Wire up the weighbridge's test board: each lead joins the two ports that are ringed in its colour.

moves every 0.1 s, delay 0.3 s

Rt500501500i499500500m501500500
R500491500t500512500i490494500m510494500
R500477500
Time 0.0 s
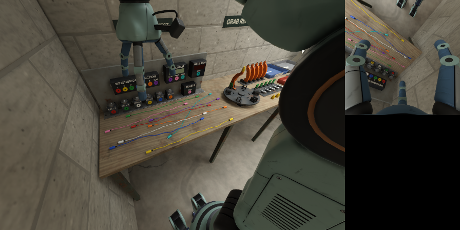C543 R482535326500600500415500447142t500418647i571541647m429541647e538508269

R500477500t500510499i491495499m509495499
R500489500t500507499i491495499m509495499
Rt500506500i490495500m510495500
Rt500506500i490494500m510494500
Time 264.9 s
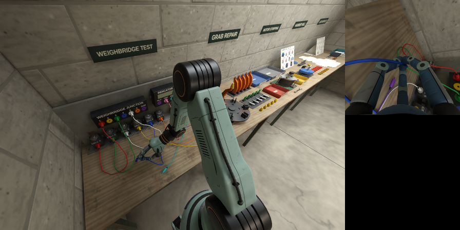C543 R459650322425551457435457562000t500494648i506504648m494504649e515535323

R501500497500498500500
hold
R500500500
hold
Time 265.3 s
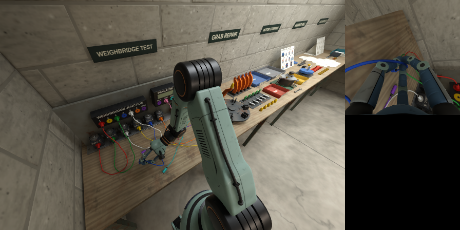C543 R461649318428550452431457558000t500494648i506504648m494504649e516535323

hold
hold
hold
hold
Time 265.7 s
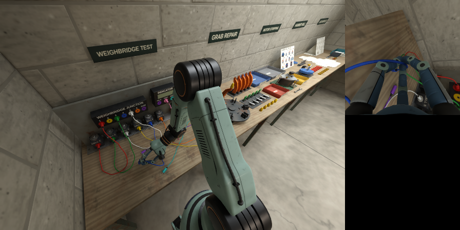C543 R461649318428550452431456558000t500494648i506504648m494504649e516535323

hold
hold
hold
hold
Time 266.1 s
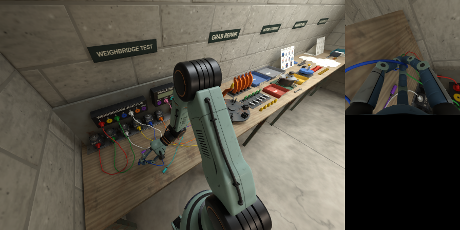C543 R461649318428550452431456558000t500494648i506504648m494504649e516535323

hold
hold
hold
hold
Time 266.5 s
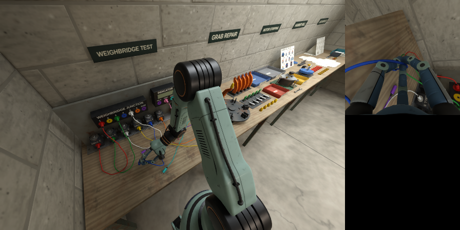C543 R461649318428550452431456558000t500494648i506504648m494504649e516535323

hold
hold
R498499491500499500500
R496499481500497500500
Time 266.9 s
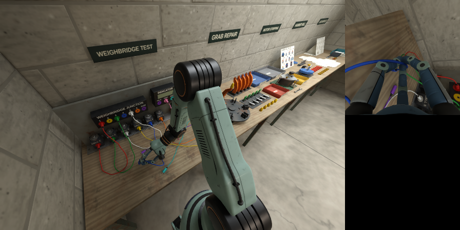C543 R461649318428550452431456558000t500494648i506504648m494504649e516535323

R493499476500496500500
R490499474500496500500
R485501476500496500500
R483503480500496500500
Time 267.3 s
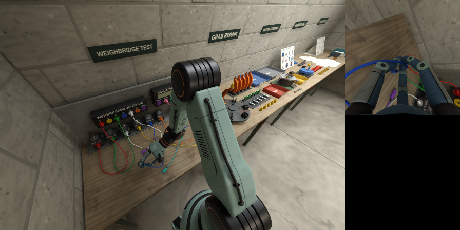C543 R460649313429550450430456556000t500494648i506504648m494504649e514534322

R488507490500496499500
R497511499
R508513508501499499500
R515514514
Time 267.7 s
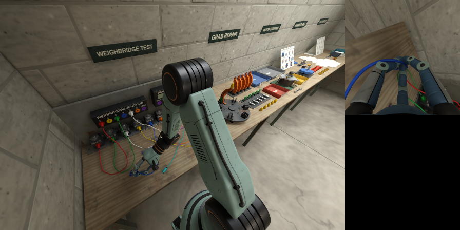C543 R454650303433551446426457551000t500494648i506504648m494504649e508534319

R518515517501500499500
R519517517501500498500
R519517517502500498500
R518517516
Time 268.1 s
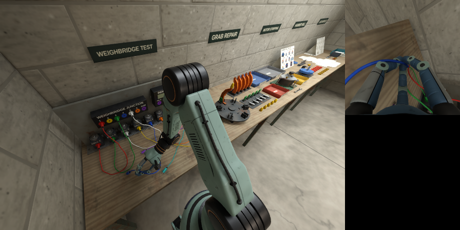C543 R458655307434552445425457550000t500494648i506504648m494504649e508537322

R518517516501500498500
R519516516501500498500
R519516515502500498500
R518515515502500498500
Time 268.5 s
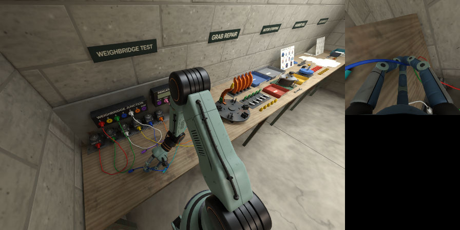C543 R466663314435554446424458549000t500494648i506504648m494504649e512543330

R516513513501500498500
R513510511
R507506505
R502502502
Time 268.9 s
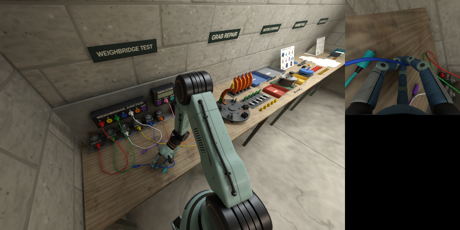C543 R474670321437557447423459548000t500494648i506504648m494504649e517548335

hold
hold
hold
hold
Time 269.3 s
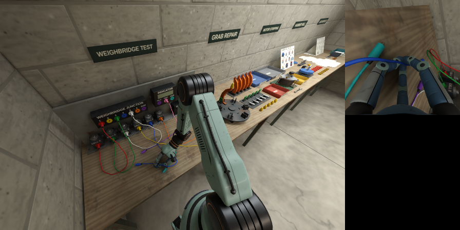C543 R476672323437557447423459548000t500494648i506504648m494504649e519551338

hold
R505500506501500499500
R510500512
R513500515
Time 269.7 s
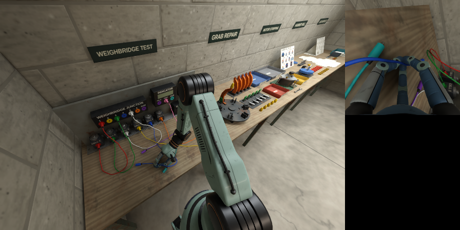C543 R476672323437557447423459548000t500494648i506504648m494504649e519551338

R514500515
R513500514501500499500
R510501511
R506501507
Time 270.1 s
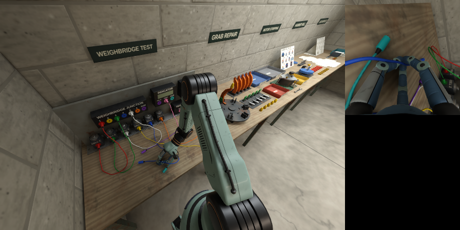C543 R481672329437558448422459548000t500494648i506504648m494504649e523551339

hold
hold
hold
Rt500507496i492495495m509494494
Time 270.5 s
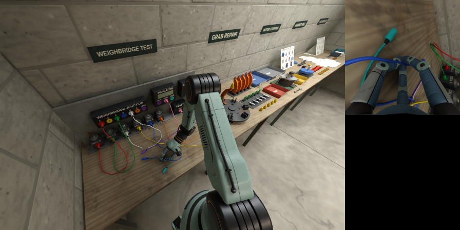C543 R484672332438559448422459548000t500494648i506504648m494504649e525551340

Rt500497498i500500497m500499497
Rt500487498i510505498m490505497
Rt500484499i513507499m486507498
Ri512507500
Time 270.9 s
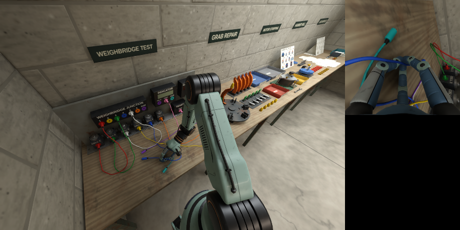C543 R484672332438559448422459548000t500494648i507504648m494504649e525551340

hold
Rt500497500
hold
R500500500t500497500
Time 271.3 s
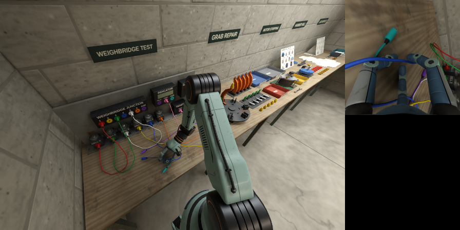C543 R484672332438559448422459548026t500479647i518510647m482510646e525551340

hold
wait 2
R501499505498500502500t500498501
R503498510497500504500
R504497514496500505500t500500501
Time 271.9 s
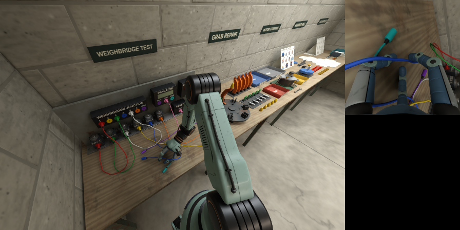C543 R484672332438559448422459548030t500477646i520511647m480511647e525551340

R504496515497501504500t500501500
R504497517498502502500
R504496517499503501500
R501493513500505500500
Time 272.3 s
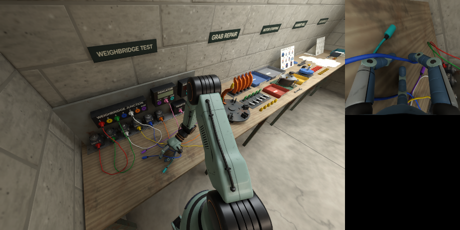C543 R485671336435554446424458549031t500476647i520512647m480511647e528554342

R498489509501506499500
R496486505501507499500
R495485502501507499500
R495485502501506499500
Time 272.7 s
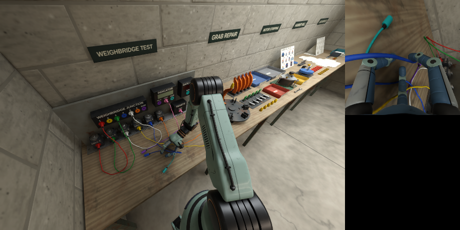C543 R486669342432552448427457553030t500477647i520512647m480511647e530555343

R496487501501505499500
R497492501
R499497500500501500500
hold
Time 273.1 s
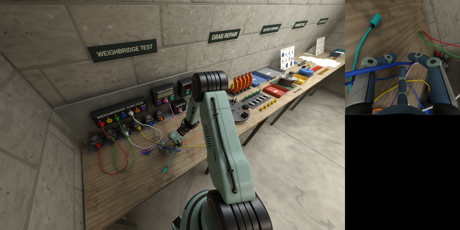C543 R484662344428554457432458560030t500477647i520512647m480511647e531547338

hold
hold
hold
hold
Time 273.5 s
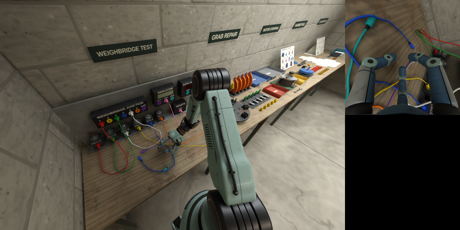C543 R483661344427555458433458561030t500477647i520512647m480511647e531546337

hold
R494495495500504499500t500501500i499500500m501500500
R486490490500507499500
R479487485501510499500
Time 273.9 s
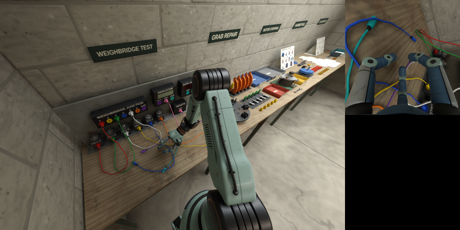C543 R483661344427554458433458561030t500477647i520512647m480511647e531546337

R475486482501513499500
R471489481500515499500
R469495480500517500500
R469504480500517500500
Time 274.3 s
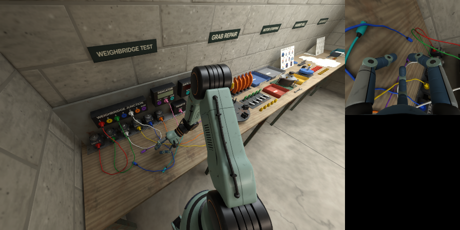C543 R478657341424556465439458567029t500477647i519512647m481511647e528541333

R471512480500516500500
R476520483500512499500
R481525487500507499500
R486523491500504500500
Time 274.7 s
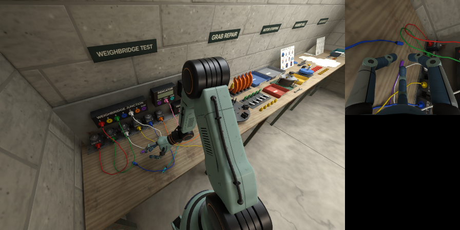C543 R463656332419557487458459581029t500478647i519512647m481511647e517535324

R491518494
R496510497500501500500
hold
hold
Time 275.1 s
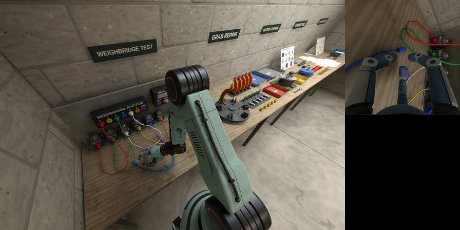C543 R456665327418558495466459585029t500478647i519512647m481511647e508543327

hold
R495502496
R491504492500499500500
R490506490
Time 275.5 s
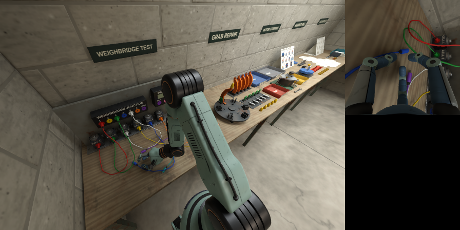C543 R455667327418558496466459585029t500478647i519512647m481511647e507544328

R490507491500498500500
R492509495
R492511499
R490508503
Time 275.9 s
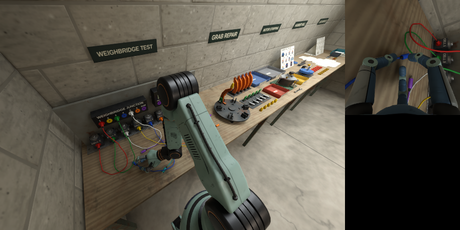C543 R451669323419558494465459584029t500478647i519512647m481511647e502546327

R488503506
R486501507
R486501508t500498501m499500500
R489504506t500497501
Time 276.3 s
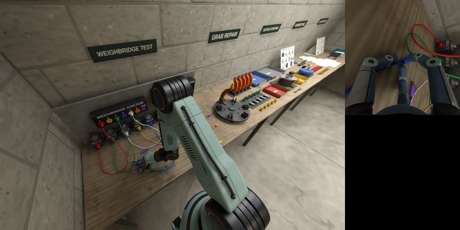C543 R448672323419558494465459584028t500479646i519512647m481511647e499549327

R493506504
R496505502
Rt500494502
Rm497499501
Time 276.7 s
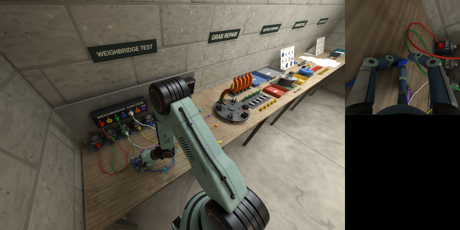C543 R443673326419558493464459584026t500481645i519511647m482512646e497549327

Rt500492503m496499502
R497504502
R496502502t500491504m495499502
R495501502
R496503502t500491504m494500502
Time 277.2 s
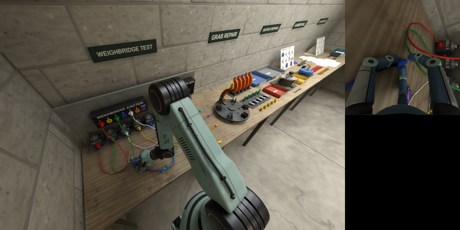C543 R442673326419558493464460584025t500481645i519511647m483511646e497550327

R497505501m495501501
Rt500492503
Rm495501501
Rt500491503m494501501
